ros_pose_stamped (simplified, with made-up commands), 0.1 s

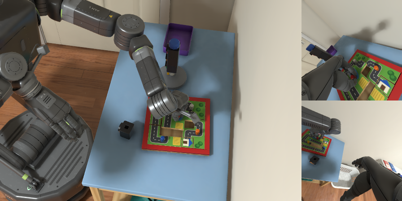R 402 -124 283, 0 0 -100, 100 0 0, 96, tips 15 -12 123, 21 106 124, 4 106 125, -13 107 122, -28 104 102. L 626 178 75, 0 1 -100, 0 -100 -1, 8, tips 15 -33 124, 24 -53 126, 6 -58 126, -10 -40 63, -22 -39 57. Base. Camera 868 -474 1162, -27 50 -82, 88 48 1
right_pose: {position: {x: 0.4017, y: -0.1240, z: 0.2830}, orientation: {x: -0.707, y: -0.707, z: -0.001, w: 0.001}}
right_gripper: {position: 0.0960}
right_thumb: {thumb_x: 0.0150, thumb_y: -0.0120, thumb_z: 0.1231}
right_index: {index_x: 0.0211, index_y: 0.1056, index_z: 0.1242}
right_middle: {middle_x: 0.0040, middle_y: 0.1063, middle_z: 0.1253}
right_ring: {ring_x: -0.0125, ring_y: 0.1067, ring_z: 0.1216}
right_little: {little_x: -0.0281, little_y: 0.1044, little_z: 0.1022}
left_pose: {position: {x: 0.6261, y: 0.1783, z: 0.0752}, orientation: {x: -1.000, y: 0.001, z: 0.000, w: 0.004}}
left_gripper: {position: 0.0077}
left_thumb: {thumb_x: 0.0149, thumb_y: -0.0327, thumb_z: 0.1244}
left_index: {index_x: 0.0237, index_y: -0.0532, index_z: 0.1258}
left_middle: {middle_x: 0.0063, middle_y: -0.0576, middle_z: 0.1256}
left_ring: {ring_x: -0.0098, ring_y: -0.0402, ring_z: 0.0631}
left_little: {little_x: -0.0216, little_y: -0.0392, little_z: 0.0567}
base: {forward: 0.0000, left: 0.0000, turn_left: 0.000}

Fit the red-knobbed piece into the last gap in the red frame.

right_pose: {position: {x: 0.4016, y: -0.1240, z: 0.2829}, orientation: {x: -0.707, y: -0.707, z: -0.001, w: 0.001}}
left_pose: {position: {x: 0.6225, y: 0.1692, z: 0.0571}, orientation: {x: -1.000, y: -0.015, z: 0.003, w: 0.002}}
left_gripper: {position: 0.0000}
left_thumb: {thumb_x: 0.0152, thumb_y: -0.0354, thumb_z: 0.1240}
left_index: {index_x: 0.0233, index_y: -0.0518, index_z: 0.1253}
left_middle: {middle_x: 0.0063, middle_y: -0.0562, middle_z: 0.1250}
left_ring: {ring_x: -0.0098, ring_y: -0.0403, ring_z: 0.0630}
left_little: {little_x: -0.0214, little_y: -0.0392, little_z: 0.0566}
base: {forward: 0.0001, left: -0.0001, turn_left: 0.000}
